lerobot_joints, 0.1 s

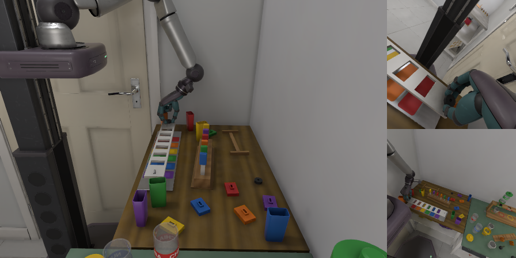R joints -37 75 -19 85 -142 -64 -5, 377 164 71, 0 0 -100, -100 -2 0, 17, tips 16 32 124, 25 63 125, 6 64 125, -10 40 61, -21 40 55. Torso joints 947. Camera 438 -843 493, 4 91 -42, 100 -4 1
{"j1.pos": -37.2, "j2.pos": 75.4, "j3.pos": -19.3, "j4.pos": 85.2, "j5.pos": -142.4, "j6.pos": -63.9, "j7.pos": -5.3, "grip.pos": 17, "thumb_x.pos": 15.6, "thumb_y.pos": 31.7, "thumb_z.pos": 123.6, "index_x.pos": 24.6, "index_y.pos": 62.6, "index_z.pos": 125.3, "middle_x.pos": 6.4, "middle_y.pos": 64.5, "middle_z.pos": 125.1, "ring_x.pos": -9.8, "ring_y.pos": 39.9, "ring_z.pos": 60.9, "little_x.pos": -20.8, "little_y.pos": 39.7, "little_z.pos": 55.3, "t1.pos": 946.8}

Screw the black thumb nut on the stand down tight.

{"j1.pos": -32.7, "j2.pos": 74.5, "j3.pos": -18.3, "j4.pos": 87.9, "j5.pos": -133.4, "j6.pos": -62.2, "j7.pos": 0.9, "grip.pos": 2, "thumb_x.pos": 17.0, "thumb_y.pos": 49.9, "thumb_z.pos": 117.1, "index_x.pos": 22.5, "index_y.pos": 51.4, "index_z.pos": 121.8, "middle_x.pos": 5.4, "middle_y.pos": 54.0, "middle_z.pos": 121.0, "ring_x.pos": -9.8, "ring_y.pos": 39.9, "ring_z.pos": 58.8, "little_x.pos": -20.7, "little_y.pos": 39.4, "little_z.pos": 53.7, "t1.pos": 946.9}
